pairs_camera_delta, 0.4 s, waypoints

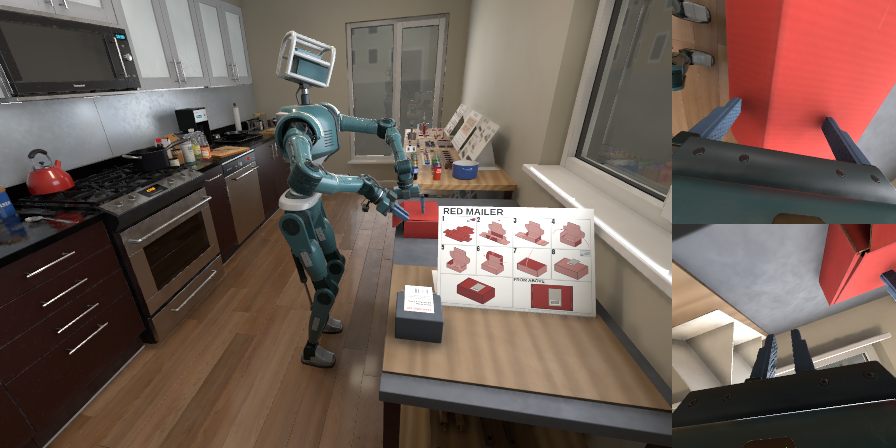R 264 -29 1204, 81 56 18, 19 -54 82, 20. L 329 -54 1423, 21 90 38, 95 -10 -28, 110. Base. Camera 648, -6 -91 -42

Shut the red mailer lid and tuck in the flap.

R: position x=+1 y=+1 z=+0 rotation rx=+0.0 ry=+0.0 rz=+0.1 | L: position x=-2 y=-16 z=-6 rotation rx=+0.6 ry=-1.2 rz=+1.5 grip=-1 | base forward=+0 left=+0 turn_left=+0.0
